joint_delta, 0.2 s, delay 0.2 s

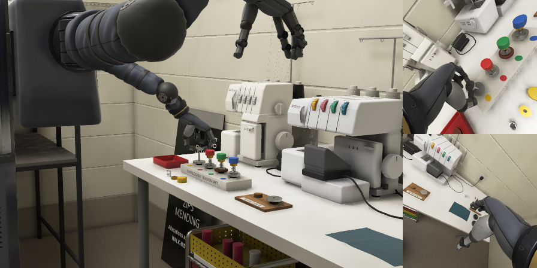R joints 92 91 -52 129 92 -92 39, 380 -362 1138, 0 0 -100, 100 0 0, 96, tips 15 -12 123, 21 106 124, 4 106 125, -13 107 122, -28 104 102. L joints 92 65 -119 100 63 -29 35, 556 324 813, 0 0 -100, -95 31 0, 11, tips 18 -29 107, 18 -64 108, 7 -45 62, -10 -43 56, -22 -42 51. Torso joints 658. Base. Camera -169 -1252 1134, 42 90 -15, 91 -42 1

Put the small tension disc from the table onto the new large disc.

L482494502490484512512502t500502500i500499500m500500500r500501500l501501501 B500500500
